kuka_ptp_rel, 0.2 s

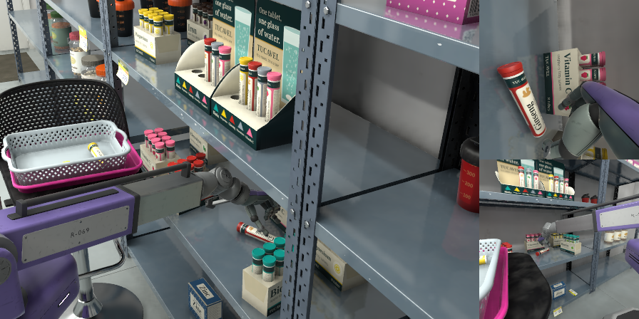R joints -66 79 200 -40 -39 1, 461 689 63, 61 -16 -78, 27 96 0, 33, tips 15 11 122, 15 84 123, 6 36 87, -8 32 78, -19 33 70. Torso joints 325. Camera 739 -679 982, -24 86 -45, 96 28 2

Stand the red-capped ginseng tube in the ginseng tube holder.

PTP_REL {A1 -3.63, A2 0.67, A3 3.3, A4 -4.30, A5 -4.65, A6 4.77}
GRIP(34.1)
